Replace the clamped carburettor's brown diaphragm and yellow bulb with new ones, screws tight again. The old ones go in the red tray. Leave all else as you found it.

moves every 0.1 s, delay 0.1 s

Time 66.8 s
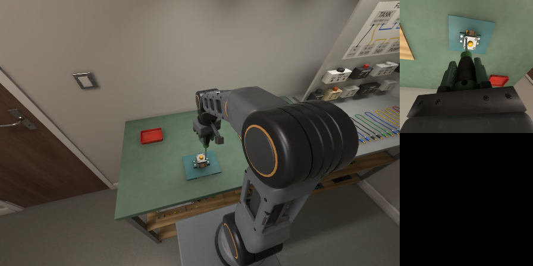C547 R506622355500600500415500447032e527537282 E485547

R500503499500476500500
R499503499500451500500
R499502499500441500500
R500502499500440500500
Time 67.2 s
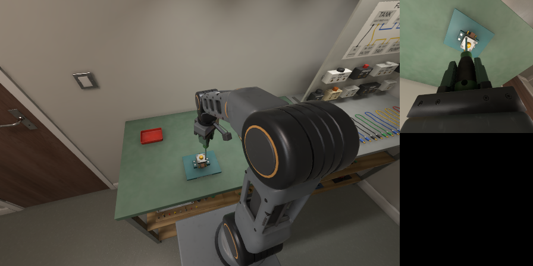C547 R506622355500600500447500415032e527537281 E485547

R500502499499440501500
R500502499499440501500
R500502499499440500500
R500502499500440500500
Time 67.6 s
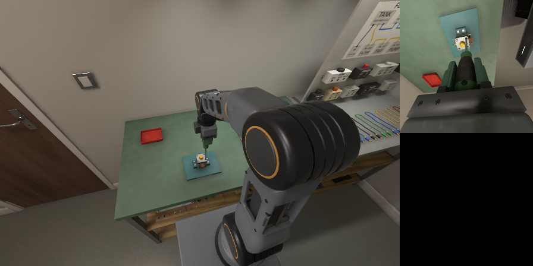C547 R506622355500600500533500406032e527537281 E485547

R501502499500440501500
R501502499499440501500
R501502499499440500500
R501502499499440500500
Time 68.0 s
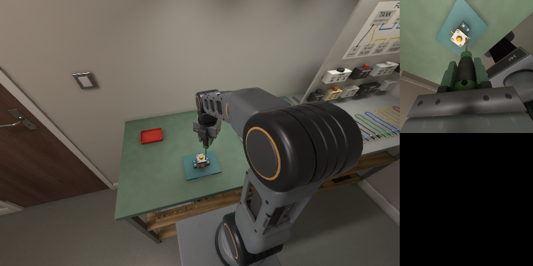C547 R506622354500600500594500466032e527537280 E485547

R501502500499440500500
R501502500499440500500
R501502500499440500500
R501502500500440500500
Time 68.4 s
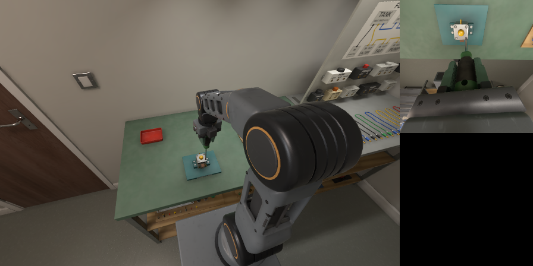C547 R506622354500600500586500552032e527537281 E485547

R501502500500440500500
R500502500500440500500
R500502501499441500500
R500502501499440500500
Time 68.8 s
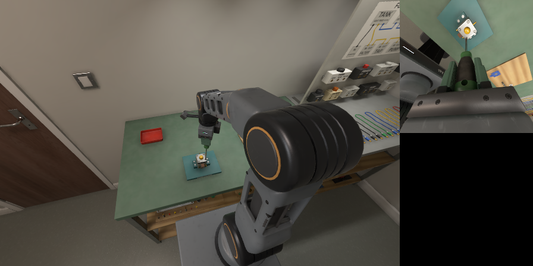C547 R506622355500600501514500599032e527537280 E485547

R500502501500440500500
R500502500500444500500
R500500500500465500500
R500497500500491500500
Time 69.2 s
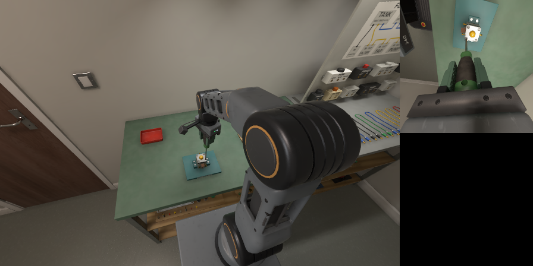C547 R506622355500600500437500578032e527537281 E485547

R500497499500522500500
R501498499500546500500
R500499500500557499500
R500500500500559499500
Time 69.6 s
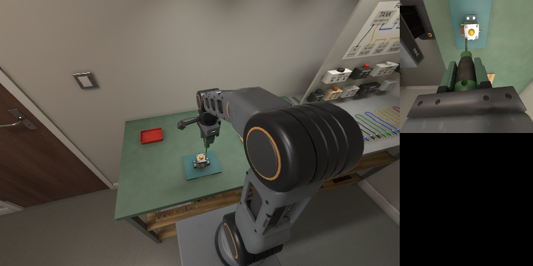C547 R507622355500600500474500597032e527537280 E485547

R500500499500559500500
R500500499500559500500
R500500499500559500500
R499500499500560500500
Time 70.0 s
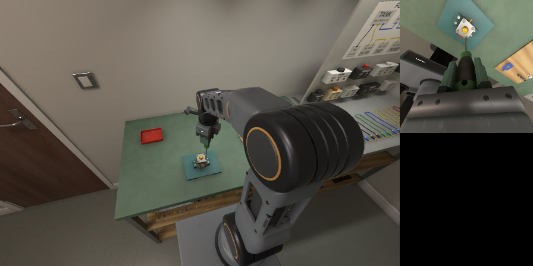C547 R506622354500600500558500581032e527537280 E485547

R499499499500560500500
R499499500500559500500
R499500500500559500500
R499500500500559500500
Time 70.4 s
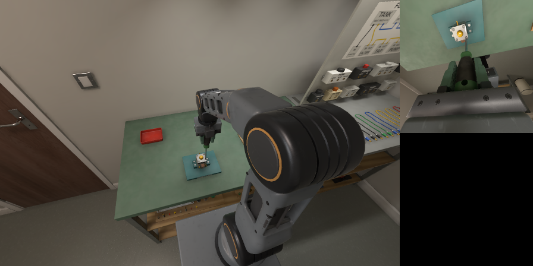C547 R506621354500600500600500506032e527537280 E485547

R499500500500560499500
R500500501500560499500
R500500501500559500500
R500499501501559500500
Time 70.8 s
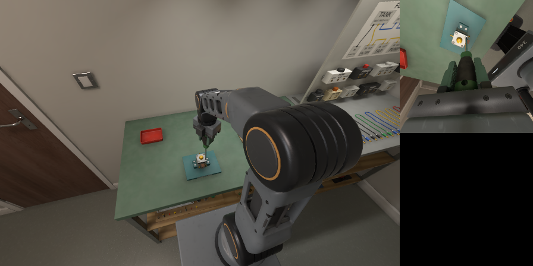C547 R506622354500600500568500426032e527537280 E485547

R500499501501560500500
R499500501500560500500
R500500501500559500500
R500500500500559500500
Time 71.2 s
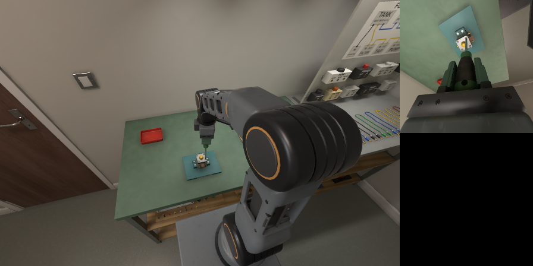C547 R506622355500600500485500401032e527537281 E485547

R501500500500559500500
R501500501500556499500
R500502501500535499500
R500505500500512500500
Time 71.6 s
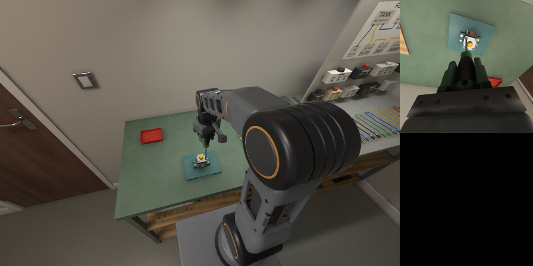C547 R506622355500600500418500443032e527537281 E485547

R500504499500502500500
hold
hold
hold
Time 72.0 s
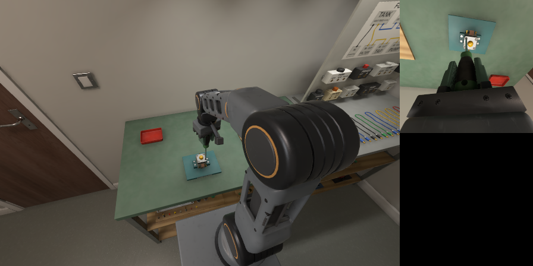C547 R506622355500600500415500447032e527537281 E485547

R500503500500475500500
R500503499500450500500
R500503499499440500500
R500503499499440500500
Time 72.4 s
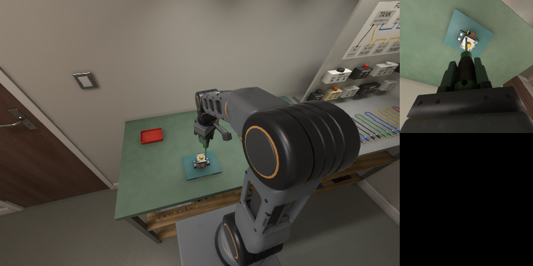C547 R506622355500600501447501415032e527537281 E485547

R500503499499440500500
R500503499500439500500
R501503499500439500500
R501503499499440500500
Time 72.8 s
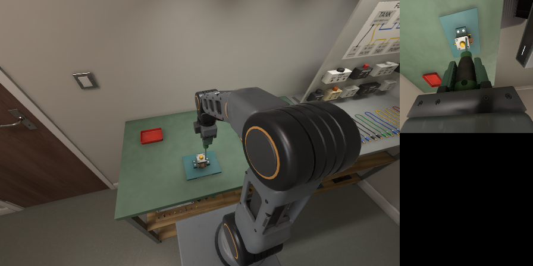C547 R506622355500600501533500406032e527537281 E485547

R501503499499440500500
R501503499499439500500
R501503499499439500500
R501503500499440500500
